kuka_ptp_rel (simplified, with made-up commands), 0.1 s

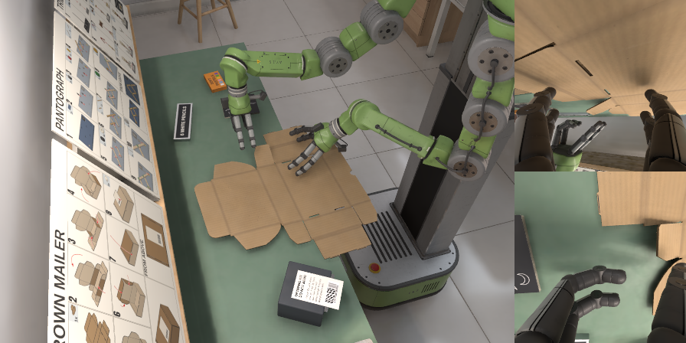R joints 3 21 20 61 140 129 44, 585 -198 834, 0 11 -99, 3 99 11, 66, tips 18 21 114, 18 102 129, -18 104 128, -18 17 119. L joints -45 -11 -5 118 140 69 99, 444 -51 836, 69 -25 -67, 35 94 1, 126, tips 19 73 147, 18 -73 147, -18 -73 147, -18 73 147. Torso joints 728. Base. Camera 823 894 1919, -17 -63 -76, -96 27 -1

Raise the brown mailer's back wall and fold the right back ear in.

R: PTP_REL {A1 0.87, A2 0.47, A3 0.44, A4 -0.40, A5 -1.39, A6 0.16, A7 -1.26}
R: GRIP(65.9)
L: PTP_REL {A1 1.21, A2 -0.11, A3 0.36, A4 0.44, A5 -0.92, A6 1.00, A7 0.55}
